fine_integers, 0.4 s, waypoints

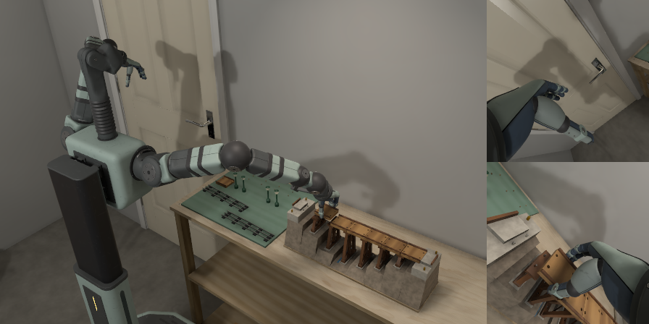R 428 -638 1031, 1 0 -100, 100 -6 1, 53, tips 13 5 105, 20 71 105, 5 71 105, -8 36 46. L 482 326 1309, 0 0 -100, -100 0 0, 81, tips 13 10 103, 18 -89 104, 3 -89 105, -11 -90 102. Base. Camera -821 -1270 2092, 67 53 -52, 59 -80 -6
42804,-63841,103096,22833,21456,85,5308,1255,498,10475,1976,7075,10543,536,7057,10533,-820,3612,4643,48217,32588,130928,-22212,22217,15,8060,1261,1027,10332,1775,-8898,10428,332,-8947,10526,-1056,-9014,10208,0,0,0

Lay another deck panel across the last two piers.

42784,-63913,102135,22867,21336,59,3851,1287,2077,10373,1891,6390,10555,520,6268,10417,-816,3569,4677,48230,32593,130921,-22218,22223,0,8060,1259,1027,10332,1776,-8897,10428,332,-8946,10526,-1057,-9014,10208,1,7,1
